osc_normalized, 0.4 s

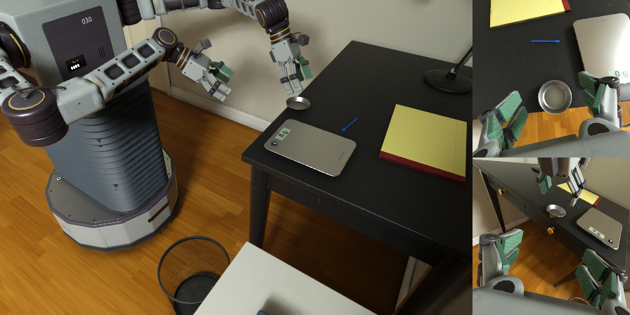R 564 174 829, 72 42 -55, 50 -86 -1, 101. L 756 296 838, 53 0 -85, 13 -99 8, 98. Camera 1074 -563 1335, -40 62 -67, 84 55 1

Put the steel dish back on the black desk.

[0.000, 0.000, 0.000, 0.000, 0.000, 0.000, -0.81, -0.100, -0.050, -0.017, 0.121, 0.031, -0.188, -0.82]
